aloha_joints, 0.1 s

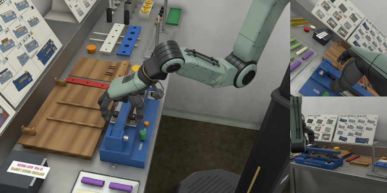R joints -83 7 116 -24 -94 35, 207 485 156, 1 0 -100, 76 65 0, 80, tips 19 6 149, 30 105 150, 8 106 150, -14 48 79. Torso joints 798. Base. Camera -379 912 855, 57 -50 -65, -63 -77 4
[-1.456, 0.117, 2.026, -0.426, -1.632, 0.603, 0.70, 0.019, 0.006, 0.149, 0.030, 0.105, 0.150, 0.008, 0.106, 0.150, -0.014, 0.048, 0.079, 0.798, 0.000, 0.000, 0.000]

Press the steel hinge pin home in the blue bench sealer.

[-1.509, 0.166, 1.938, -0.449, -1.617, 0.673, 0.69, 0.019, 0.007, 0.149, 0.030, 0.106, 0.150, 0.008, 0.106, 0.150, -0.014, 0.048, 0.079, 0.798, 0.000, 0.000, 0.000]
